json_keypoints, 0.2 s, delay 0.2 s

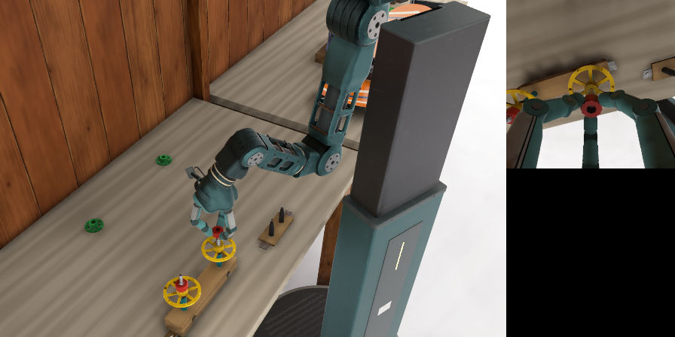R 80 364 967, 0 0 -100, -37 -93 0, 22, tips 0 -18 152, 17 10 152, -17 10 152. Base. Camera -664 793 1855, 63 -45 -63, -57 -82 1
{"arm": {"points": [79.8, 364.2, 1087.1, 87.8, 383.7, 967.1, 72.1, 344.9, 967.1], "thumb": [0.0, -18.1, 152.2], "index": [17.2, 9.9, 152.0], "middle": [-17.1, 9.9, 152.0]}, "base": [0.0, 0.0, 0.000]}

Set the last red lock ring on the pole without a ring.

{"arm": {"points": [79.7, 364.4, 1063.7, 86.2, 376.0, 943.8, 73.5, 353.0, 943.7], "thumb": [0.0, -7.8, 147.9], "index": [3.1, 1.9, 144.9], "middle": [-3.7, 2.7, 145.6]}}
